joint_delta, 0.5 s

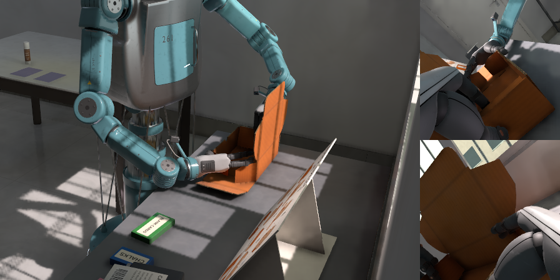R joints 14 23 -23 66 134 -54 -41, 445 -112 63, -11 98 -14, 97 14 18, 96, tips 15 -18 120, 21 108 123, 4 111 122. L joints 42 41 -65 94 97 -36 -59, 425 77 46, 7 -31 -95, -19 93 -32, 9, tips 15 -29 125, 16 -62 125, 7 -44 71. Torso joints 342. Base. Camera 1202 -1305 763, -52 74 -42, 80 59 5

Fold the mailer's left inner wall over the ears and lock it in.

R505499496492499500508500t500500500i500504497m497500501 L522483461470469501529498t500499499i500502500m500501501 B500500500
